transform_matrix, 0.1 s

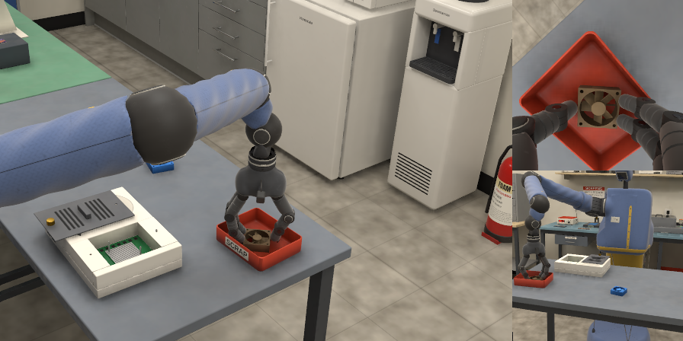R 907 -326 38, 0 -1 -100, -74 67 0, 56, tips 0 -40 177, 15 38 178, -15 38 178. Camera 14 -1387 1020, 55 66 -51, 79 -62 5
matrix: -0.673 -0.739 -0.003 0.907 -0.739 0.673 -0.005 -0.326 0.006 -0.001 -1.000 0.038; gripper: 0.056; thumb: 0.000 -0.040 0.177; index: 0.015 0.038 0.178; middle: -0.015 0.038 0.178

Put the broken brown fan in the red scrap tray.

matrix: -0.673 -0.739 -0.002 0.907 -0.739 0.673 -0.005 -0.321 0.005 -0.002 -1.000 0.058; gripper: 0.066; thumb: 0.000 -0.046 0.177; index: 0.015 0.044 0.178; middle: -0.015 0.044 0.178
